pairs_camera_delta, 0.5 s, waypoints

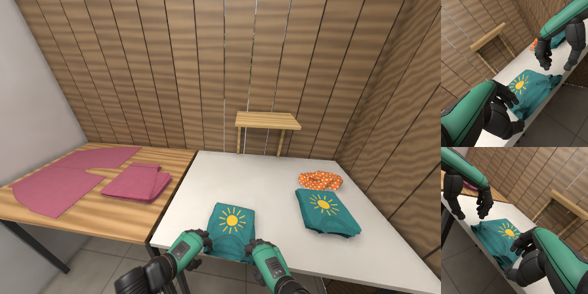R 95 346 440, -15 63 76, -23 -77 59, 31, tips 15 24 124, 21 70 125, 4 69 125, -13 70 122, -28 72 109. L -55 336 464, 25 66 71, -50 72 -48, 30, tips 15 -24 124, 21 -70 125, 4 -69 125, -13 -70 121, -27 -72 109. Base. Camera 1393, -1 -86 -50

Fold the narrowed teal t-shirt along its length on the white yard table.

R: position x=+36 y=-30 z=+47 rotation rx=-12.8 ry=-6.2 rz=-10.4 grip=+1 thumb thumb_x=+0 thumb_y=+0 thumb_z=+0 index index_x=+0 index_y=+0 index_z=+0 middle middle_x=+0 middle_y=+0 middle_z=+0 ring ring_x=+1 ring_y=+0 ring_z=-1 little little_x=+0 little_y=+0 little_z=+0 | L: position x=-19 y=-34 z=+55 rotation rx=-10.4 ry=+4.5 rz=+13.3 grip=+1 thumb thumb_x=+0 thumb_y=+1 thumb_z=+0 index index_x=+0 index_y=+0 index_z=+0 middle middle_x=+0 middle_y=+0 middle_z=+0 ring ring_x=+0 ring_y=+0 ring_z=+0 little little_x=+0 little_y=+0 little_z=+0 | base forward=+0 left=+0 turn_left=+0.0
